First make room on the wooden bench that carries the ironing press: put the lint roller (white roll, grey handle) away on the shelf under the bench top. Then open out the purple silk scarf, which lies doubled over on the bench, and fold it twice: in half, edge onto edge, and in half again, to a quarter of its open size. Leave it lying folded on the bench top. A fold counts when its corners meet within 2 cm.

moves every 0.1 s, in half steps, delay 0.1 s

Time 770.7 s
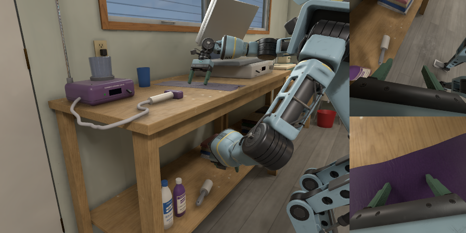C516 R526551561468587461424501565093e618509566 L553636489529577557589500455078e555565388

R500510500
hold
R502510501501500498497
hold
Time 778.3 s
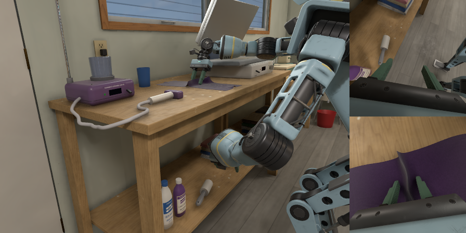C516 R524551562468586461424501565044e616508564 L553636489529577557589500455078e555565388

hold
R500508500501500498496
hold
hold
hold
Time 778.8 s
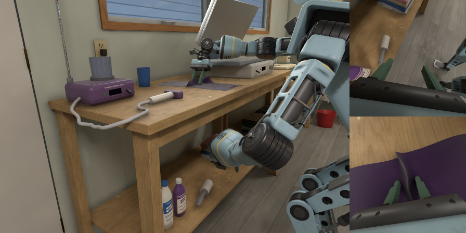C516 R524551562468587462424501565040e616508564 L553636489529577557589500455078e555565388

R499510502500500500496
hold
hold
R500508500
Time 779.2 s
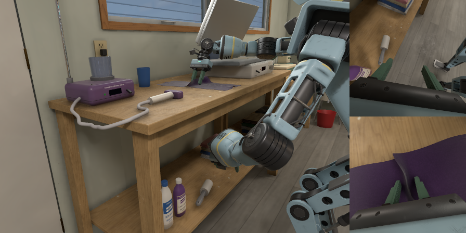C516 R524551562468586461424501565036e616509564 L553636489529577557589500455078e555565388

hold
hold
R499510502
hold
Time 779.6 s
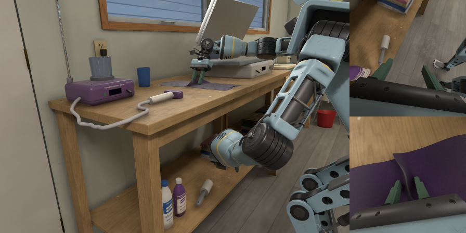C516 R524551562468586461424501565036e616509564 L553636489529577557589500455078e555565388

hold
hold
R500510500501500498494
hold
R499508502501500498495
